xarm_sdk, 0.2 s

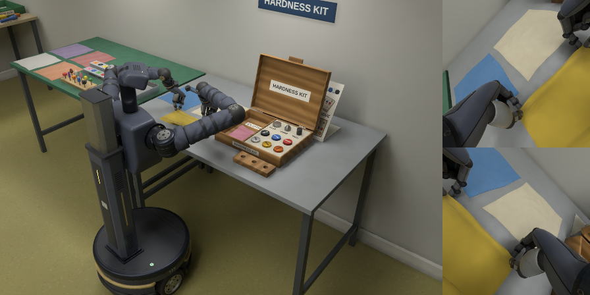R 482 -37 22, -26 -1 -97, 93 25 -26, 0, tips 16 38 123, 18 54 124, 7 44 66, -10 40 59, -21 40 54. L 468 179 23, -26 -1 -96, -95 15 26, 0, tips 15 -39 124, 19 -55 126, 6 -44 67, -10 -42 59, -22 -40 53. Base. Camera -859 -1468 1123, 60 59 -55, 69 -72 -1
right.set_servo_cartesian([481.9, -37.3, 22.3, -165.2, -2.9, 104.1])
right.set_gripper_position(0)
right.move_thumb(15.8, 37.7, 123.0)
right.move_index(17.6, 54.2, 124.5)
right.move_middle(6.5, 44.1, 65.8)
right.move_ring(-9.7, 40.3, 59.4)
right.move_little(-21.4, 40.1, 54.4)
left.set_servo_cartesian([468.3, 178.9, 22.6, 165.0, -3.0, -98.3])
left.set_gripper_position(0)
left.move_thumb(15.1, -38.8, 123.8)
left.move_index(18.9, -54.6, 125.7)
left.move_middle(6.4, -44.3, 67.1)
left.move_ring(-10.0, -42.1, 58.6)
left.move_little(-21.5, -39.6, 53.4)
base.move(0.0, 0.0, 0.0)

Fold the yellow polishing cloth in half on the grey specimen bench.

right.set_gripper_position(206)
right.move_thumb(14.8, 20.0, 124.6)
right.move_index(15.0, 73.0, 125.0)
right.move_middle(6.5, 44.2, 71.9)
right.move_ring(-10.1, 40.5, 64.9)
right.move_little(-21.4, 40.2, 56.4)
left.set_servo_cartesian([468.5, 179.0, 23.3, 165.0, -3.0, -98.3])
left.set_gripper_position(201)
left.move_thumb(15.4, -20.4, 124.4)
left.move_index(15.3, -73.5, 125.2)
left.move_middle(6.4, -43.4, 73.9)
left.move_ring(-10.1, -40.7, 64.6)
left.move_little(-21.0, -39.5, 58.4)
